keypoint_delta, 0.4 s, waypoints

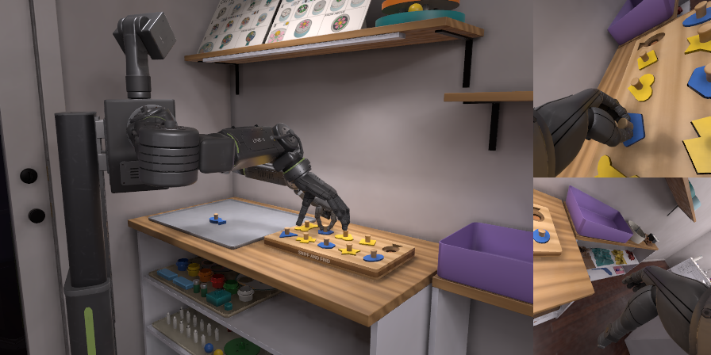R 119 262 889, 0 100 1, 98 0 -20, 81, tips 13 -10 103, 18 89 104, 3 90 105, -11 90 102, -24 88 86. L 198 427 1392, 0 100 0, -100 0 -4, 10, tips 13 -28 104, 20 -50 105, 5 -51 105, -8 -36 47, -18 -35 43. Base. Camera 480, 0 18 98, 100 1 0

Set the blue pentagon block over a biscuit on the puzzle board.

R500500500 L501501500491500499507500500t500505500i500495500m500496500r500501500l500500500 B500500500
